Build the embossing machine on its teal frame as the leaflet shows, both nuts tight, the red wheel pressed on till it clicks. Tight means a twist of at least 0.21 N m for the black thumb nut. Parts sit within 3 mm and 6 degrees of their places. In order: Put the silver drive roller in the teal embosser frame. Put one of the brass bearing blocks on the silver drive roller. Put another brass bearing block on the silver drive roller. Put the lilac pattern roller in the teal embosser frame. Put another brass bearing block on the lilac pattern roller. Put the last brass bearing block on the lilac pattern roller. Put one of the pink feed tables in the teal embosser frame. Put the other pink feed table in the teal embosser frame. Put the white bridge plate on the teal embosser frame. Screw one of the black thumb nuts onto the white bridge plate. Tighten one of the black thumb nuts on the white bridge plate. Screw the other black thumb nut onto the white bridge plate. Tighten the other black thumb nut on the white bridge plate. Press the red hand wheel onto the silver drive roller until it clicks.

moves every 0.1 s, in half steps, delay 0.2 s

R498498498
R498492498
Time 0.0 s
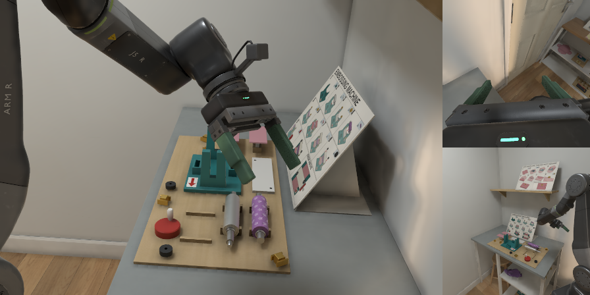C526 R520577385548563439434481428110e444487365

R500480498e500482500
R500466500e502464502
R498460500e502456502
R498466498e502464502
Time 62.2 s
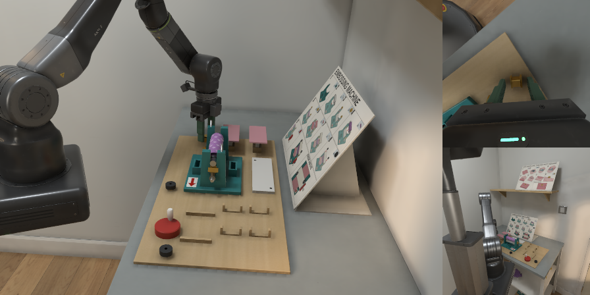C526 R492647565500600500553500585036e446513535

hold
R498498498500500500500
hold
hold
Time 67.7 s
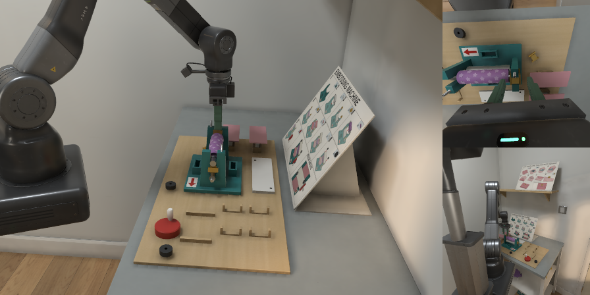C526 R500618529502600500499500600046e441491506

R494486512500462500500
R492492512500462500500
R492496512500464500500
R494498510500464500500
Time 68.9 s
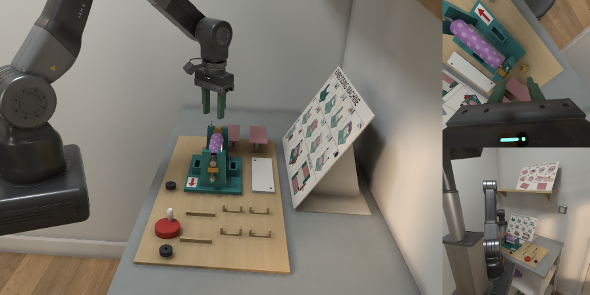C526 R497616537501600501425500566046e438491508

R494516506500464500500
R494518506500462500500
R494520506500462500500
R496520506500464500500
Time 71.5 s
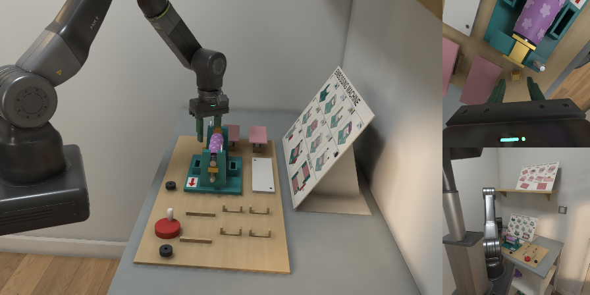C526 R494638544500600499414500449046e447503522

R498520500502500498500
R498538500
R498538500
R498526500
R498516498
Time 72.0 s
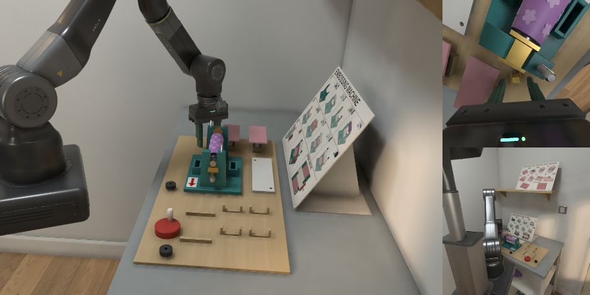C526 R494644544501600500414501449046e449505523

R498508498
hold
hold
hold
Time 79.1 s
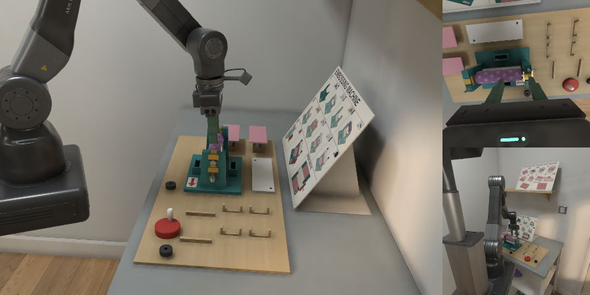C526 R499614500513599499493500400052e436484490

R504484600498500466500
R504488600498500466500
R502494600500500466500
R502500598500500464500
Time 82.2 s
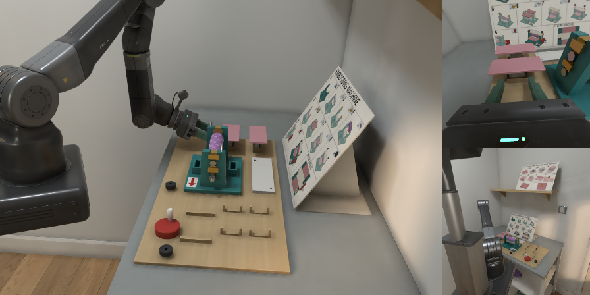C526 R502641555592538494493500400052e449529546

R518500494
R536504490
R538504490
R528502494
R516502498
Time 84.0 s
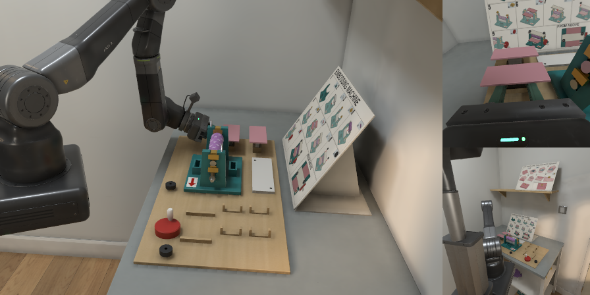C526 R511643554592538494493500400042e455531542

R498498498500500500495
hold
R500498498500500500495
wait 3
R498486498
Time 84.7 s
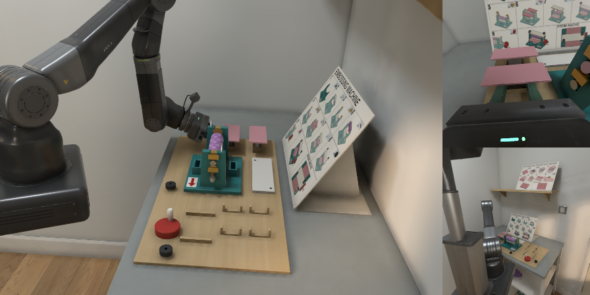C526 R511643554592538494493500400039e455531542

R498472498
R498466498
R494468498
R468476496
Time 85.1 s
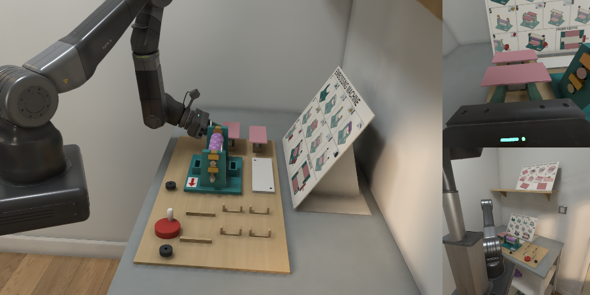C526 R511639554592538494493500400039e454528541

R440484494
R418486494
R410486490
R412488472
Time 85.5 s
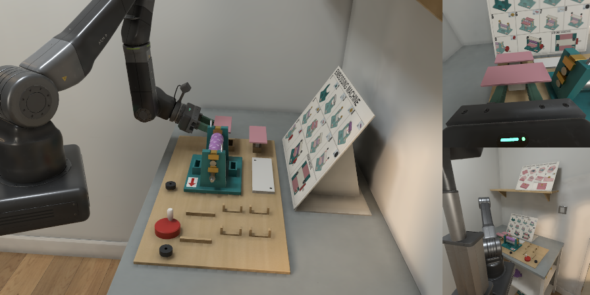C526 R502635554592538494494500400039e449523542

R424488450
R450490426
R474492410
R492496402
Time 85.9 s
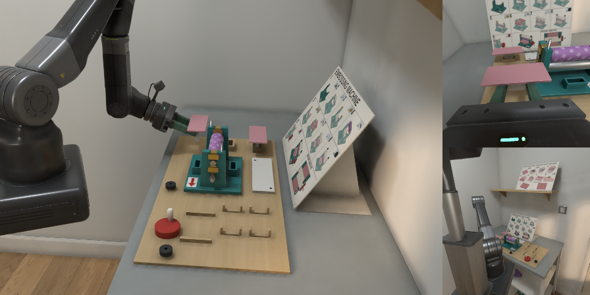C526 R484632546592538494494500400039e437520547

R500498402
R502498402
R502496408
R502498428
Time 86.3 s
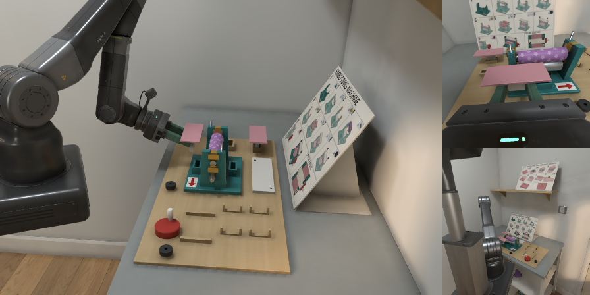C526 R482631525592538494494500400039e448521541

R502498450
R500498470
R500498482
hold
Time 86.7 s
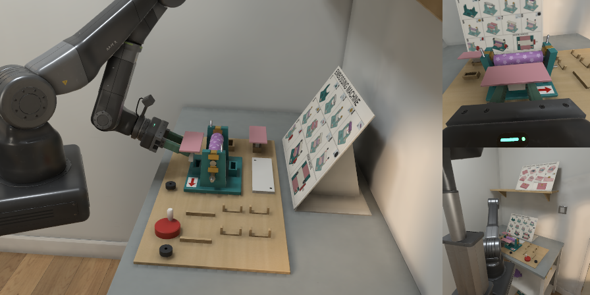C526 R483631511592538494493500400039e464526529

R498500494
hold
hold
R500498498
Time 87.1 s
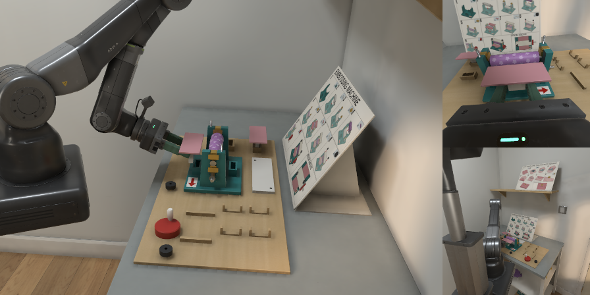C526 R483631510592538494493500400039e467528527

hold
hold
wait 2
R512500498500500498500
R522504500500500496500
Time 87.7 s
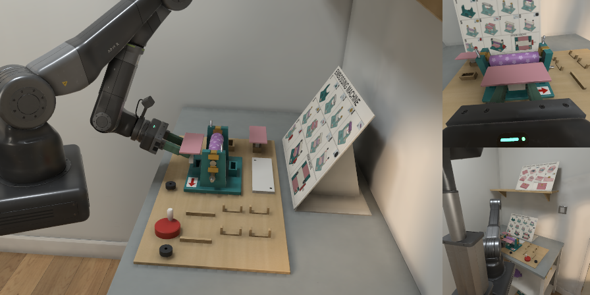C526 R483631510592538494493500400039e468528527

R518510500
R506514500500500498500
R502516498
R500516498
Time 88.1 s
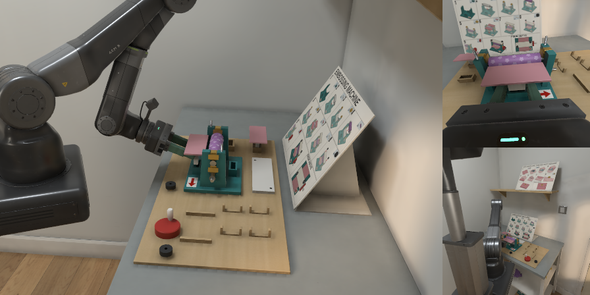C526 R486632510593536494493500400039e470529525

R498516498
R498516498
R498512500
R498506500
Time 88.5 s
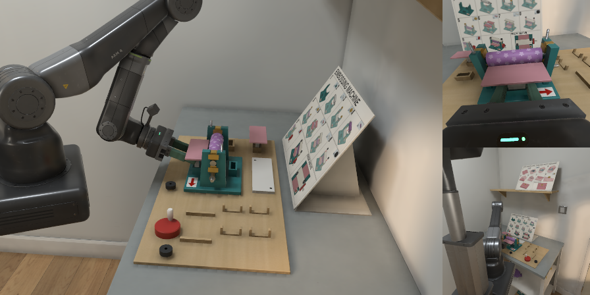C526 R487636510593536494493500400039e473535526

R498502498
hold
hold
R500500498500500500516
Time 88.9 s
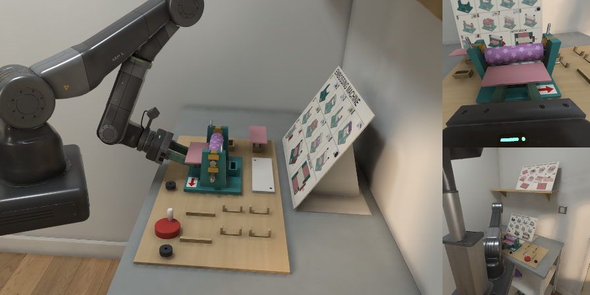C526 R487638510593536494493500400039e473537527

hold
hold
hold
hold
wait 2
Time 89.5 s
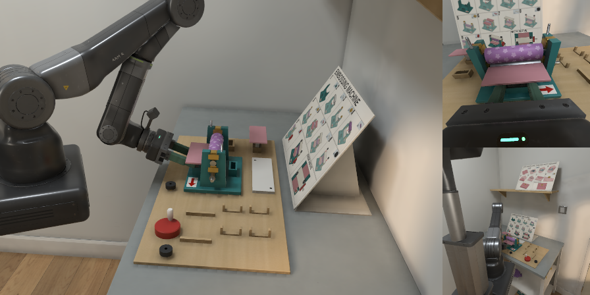C526 R487638509593536494493500400055e474537527

hold
R490500500502500500497
R478500502
R456492508
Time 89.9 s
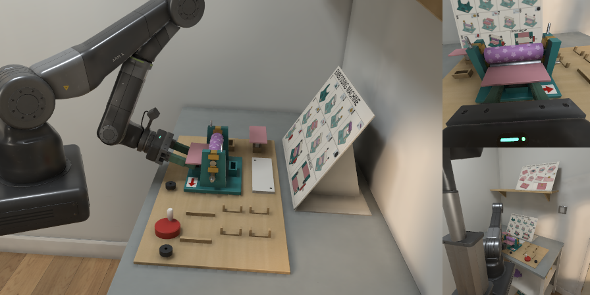C526 R487638510593536494493500400055e474538526

R436482518
R438468544
R452458568
R470464586
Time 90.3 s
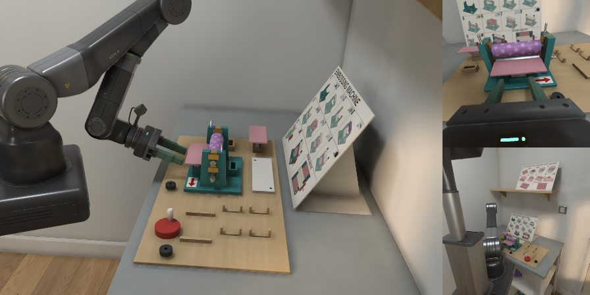C526 R476636513593536494494501400052e464538538

R486478594500502502500
R506494596
R528506592
R556512574
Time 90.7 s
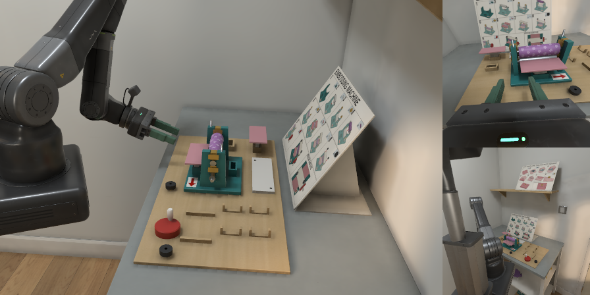C526 R471630533593536494493501400052e434522550

R578516554
R592520536
R598520526
R600520516
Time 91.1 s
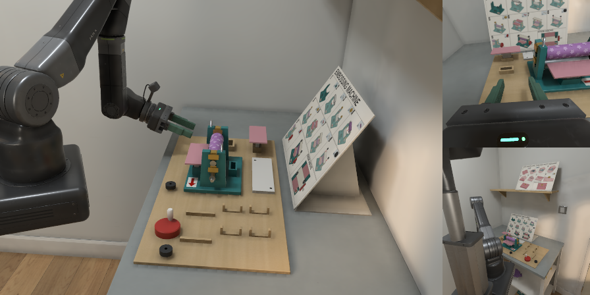C526 R485633548593536493492500400052e434521549

R600518510500500500500
R600520506
R596518506
R576514504
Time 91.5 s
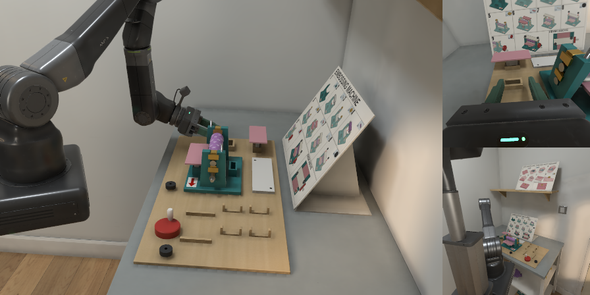C526 R507638552593537492492500400052e450526543

R550510500502500502500
R528504498
R516502498
R508502498
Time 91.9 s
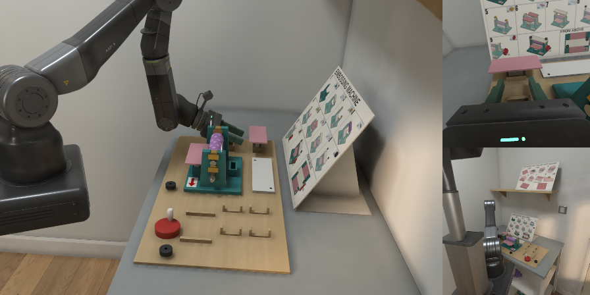C526 R522641554592538492492501400052e460530538

R504500498
hold
R500498498
hold
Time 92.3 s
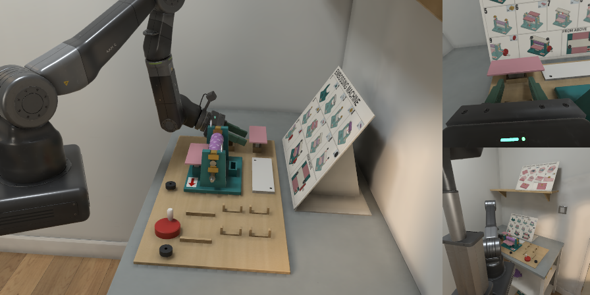C526 R524641554592538493492501400052e461531537

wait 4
R518502496500498500500
R536506494
R536506494500498498500
R526502496500498498500
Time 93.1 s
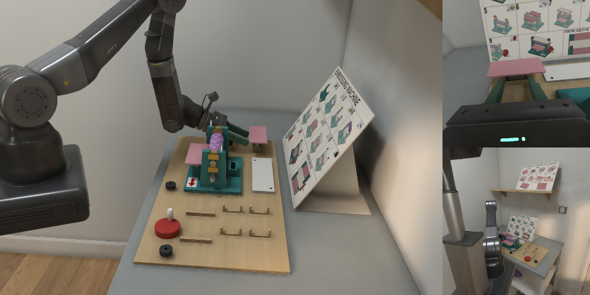C526 R526642553592538493493500400052e462531536

R516500496
R508500498
R502500498
hold
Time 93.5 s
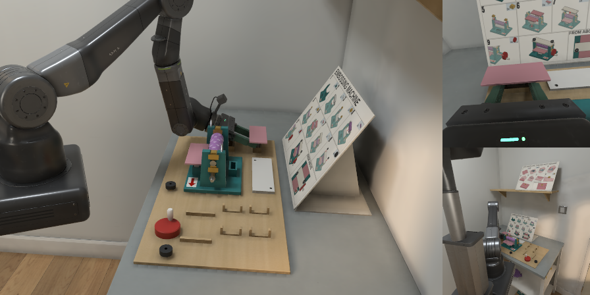C526 R532643553593537494493500400052e466534533

R500500498
hold
R498500498500500500495
hold
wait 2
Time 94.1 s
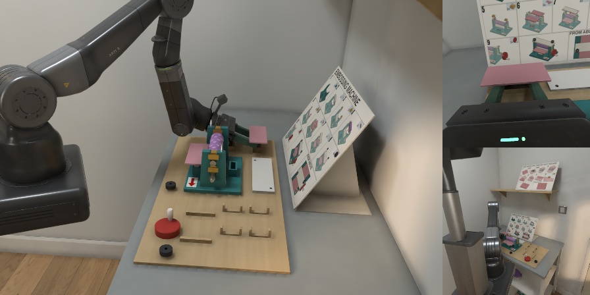C526 R532643553593537494493500400052e466534533

R500500498500500502495
hold
R498500498500500500495
hold
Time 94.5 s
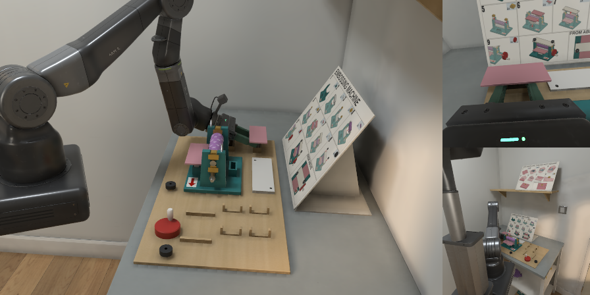C526 R532643553593537494493500400042e466534533

R498500498500500500495
hold
R498500498500500500495
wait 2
R498486498
R498474498
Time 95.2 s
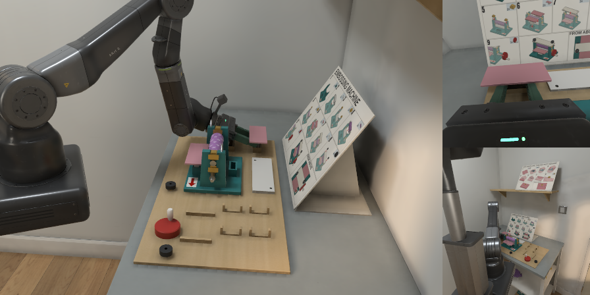C526 R532643553593536494493500400039e466534533

R500468498
R496470500
R472480500
R448494502
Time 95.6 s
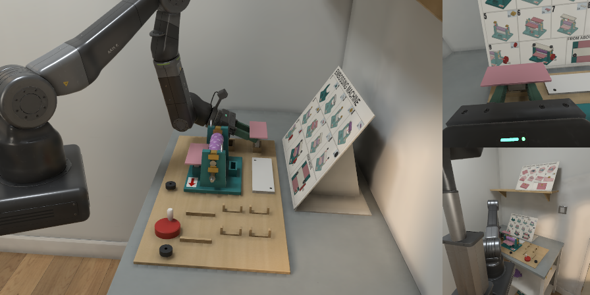C526 R532638553593537494493500400039e465530532

R448512502
R464526500
R482526500
R494518498
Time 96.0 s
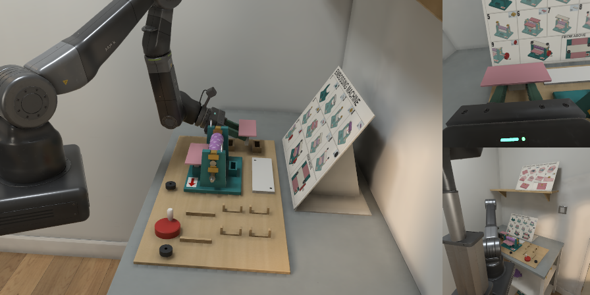C526 R523638554593537494494500400039e461528535

R498510498
R500506498
hold
hold
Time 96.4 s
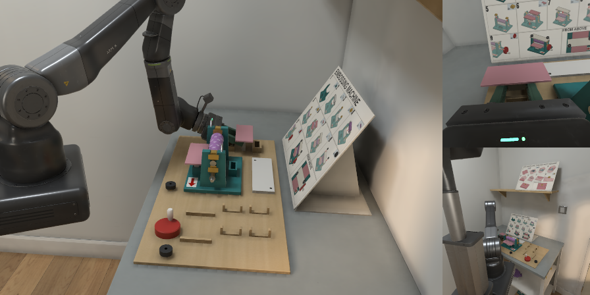C526 R521642554593537494493500400039e461532538

R500498498500500500513
hold
hold
hold
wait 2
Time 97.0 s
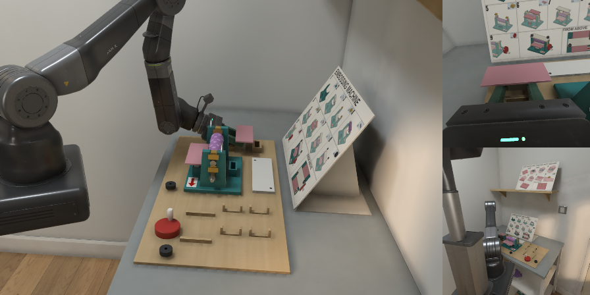C526 R522643554593537494493500400052e461533538

R498500498502500502500
R494502498502500512500
R492502498502500522500
R494504498502500528500
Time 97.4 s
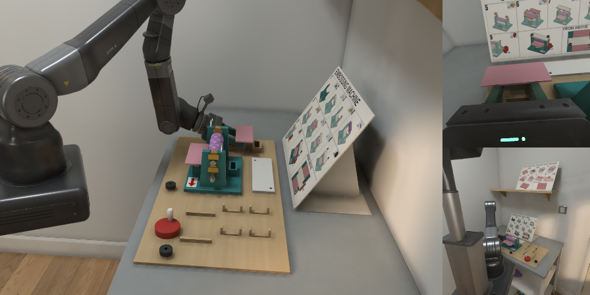C526 R521643554592539494493500400052e461532537

R496508498502500532500
R496508498502500532500
R496508498502500532500
R498506500502500528500
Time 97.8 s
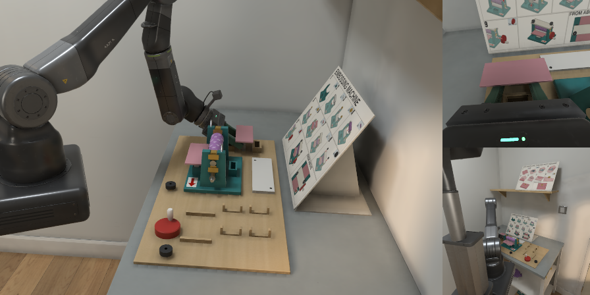C526 R521645554582558495493500400052e460525533

R500504500502500520500
R500502498502500510500
hold
R498498498
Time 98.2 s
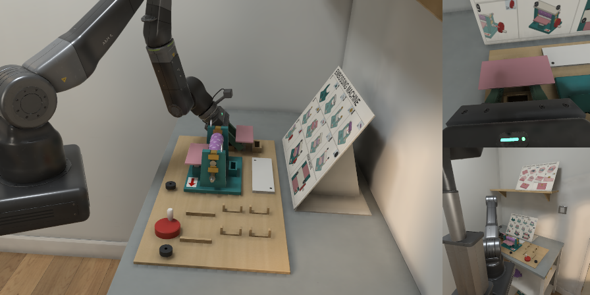C526 R520646554570571495493500400052e459520530

hold
R498498498500500500495
hold
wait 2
R498498498500500500495
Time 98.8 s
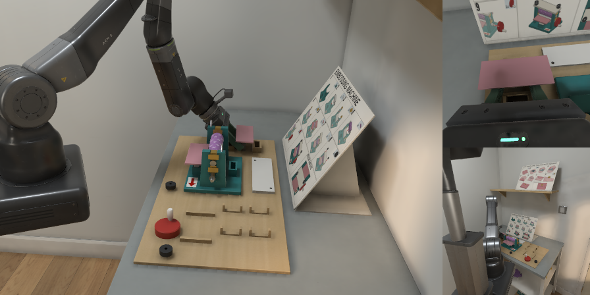C526 R520646554570572496493500400052e459520529

hold
R500498500500500500495
hold
R498498498500500500495
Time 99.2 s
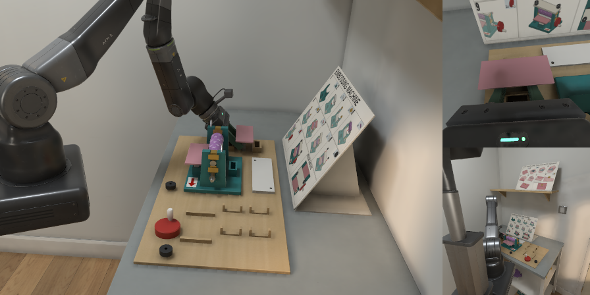C526 R520646554570572496493500400042e459520529

hold
R498498498500500500495
R500498498
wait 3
R500474492500504500500
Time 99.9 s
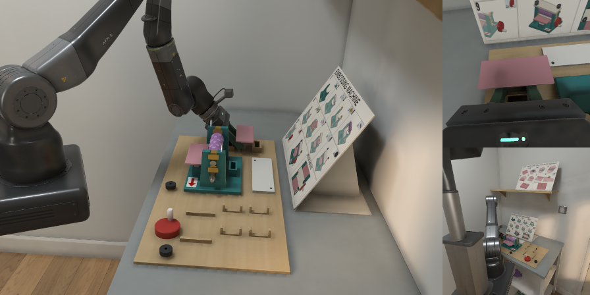C526 R520646554569572495493500400039e459520529

R504452482500512500500
R506454470500524500500
R510468462500532502500
R512478460500536502500
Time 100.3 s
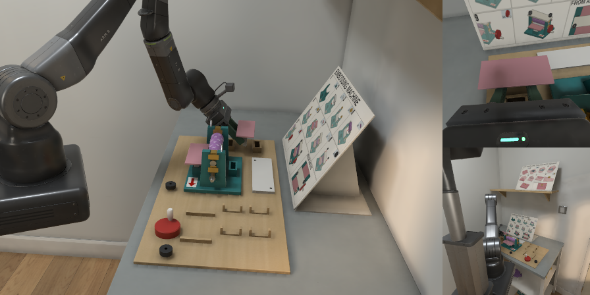C526 R521640551569572491487500401039e457516528

R510482460500538500500
R508484462500540500500
R506486462500540500500
R506488464500538500500
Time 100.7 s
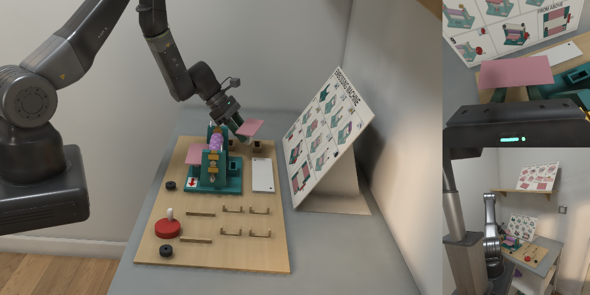C526 R524636543563573474461501408039e453514529

R506488466500538500500
R506488468500538502500
R506488468500538502500
R506490468500538500500
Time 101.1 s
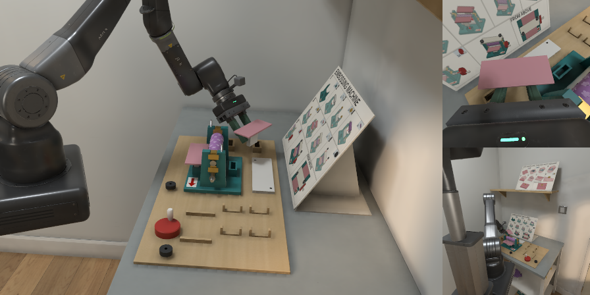C526 R525633536552574457436501423039e453515530

R504490470500536500500
R502490470498536500500
R502492472498538500500
R500492474500538500500
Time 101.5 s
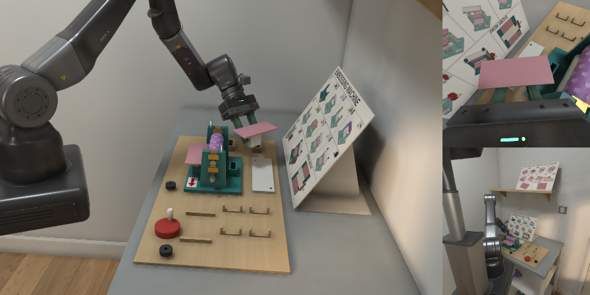C526 R527631529538574444417500444039e456517530

R498494476500538500500
R498494476500538500500
R498494476500536500500
R494496478500536500500
